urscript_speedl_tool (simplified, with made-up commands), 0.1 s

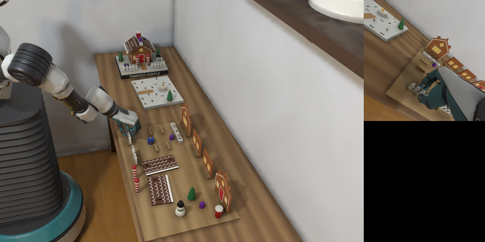R -186 904 1103, 0 100 0, 95 0 30, 13, tips 15 33 125, 24 61 126, 7 61 125, -10 40 66, -22 39 60. Base. Camera 955, 2 60 80, 100 -3 0

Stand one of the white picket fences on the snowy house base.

speedl(in_tool([0.000, 0.000, 0.000, 0.00, 0.00, 0.00]), a=5)
rq_move(239)
set_thumb([0.000, 0.049, -0.004])
set_index([-0.003, -0.062, -0.003])
set_middle([0.000, -0.046, -0.005])
set_ring([0.000, 0.000, 0.000])
set_little([0.000, 0.000, 0.000])
set_base([0.000, 0.000, 0.00])
